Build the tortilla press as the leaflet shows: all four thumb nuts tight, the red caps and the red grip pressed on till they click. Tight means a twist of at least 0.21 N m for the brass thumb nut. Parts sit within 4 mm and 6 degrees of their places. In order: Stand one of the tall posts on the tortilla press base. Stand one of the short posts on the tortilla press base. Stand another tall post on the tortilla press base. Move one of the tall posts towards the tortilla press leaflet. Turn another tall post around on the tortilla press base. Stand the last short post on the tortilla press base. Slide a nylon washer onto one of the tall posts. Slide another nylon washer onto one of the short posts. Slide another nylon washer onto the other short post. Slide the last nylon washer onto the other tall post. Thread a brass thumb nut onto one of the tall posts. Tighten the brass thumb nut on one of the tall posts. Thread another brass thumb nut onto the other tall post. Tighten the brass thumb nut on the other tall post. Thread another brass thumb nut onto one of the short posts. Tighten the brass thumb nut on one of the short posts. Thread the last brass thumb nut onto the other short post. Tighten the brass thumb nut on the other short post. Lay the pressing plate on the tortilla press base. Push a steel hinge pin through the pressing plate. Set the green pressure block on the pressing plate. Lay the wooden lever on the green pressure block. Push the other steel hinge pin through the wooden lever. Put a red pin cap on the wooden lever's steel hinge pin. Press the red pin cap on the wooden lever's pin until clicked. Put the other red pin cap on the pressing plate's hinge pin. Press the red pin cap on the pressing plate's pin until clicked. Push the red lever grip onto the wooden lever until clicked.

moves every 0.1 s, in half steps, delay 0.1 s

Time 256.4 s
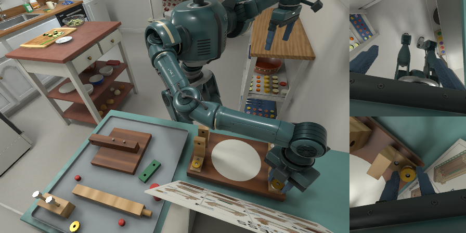C545 R563640306500600499570499429034e501590350 L595585427500600499420500441110e640544485

R500498500497398501500
R502498501497396501500
R502500501498396499500
R500502500498398499500
R498500499498398499500
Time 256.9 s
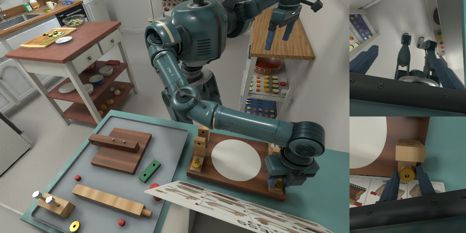C545 R563640307501600499598499519034e500588349 L595585427500600499420500441110e640544485

R500500500499398502500
R500500500497398501500
R502498501498396499500
R500498500500396500500
R499500502500398500500
